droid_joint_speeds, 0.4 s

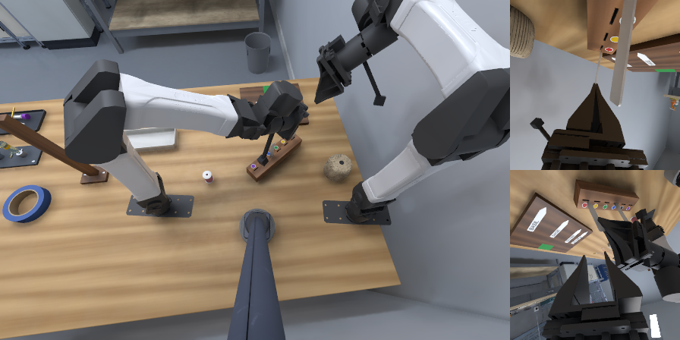R joints 12 2 87 81 49 -54, 322 -157 203, -2 66 -75, -94 25 25, 31. L joints 65 6 118 0 105 10, 287 -101 109, 58 -61 -54, 73 68 0, 1. Camera -99 2 623, 42 2 -91, 4 -100 0

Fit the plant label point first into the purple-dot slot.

[0.34, -0.03, -0.03, 0.04, -0.20, -0.33, 0.58, -0.22, -0.63, 0.11, 0.47, -0.59, -0.37, 1.00]
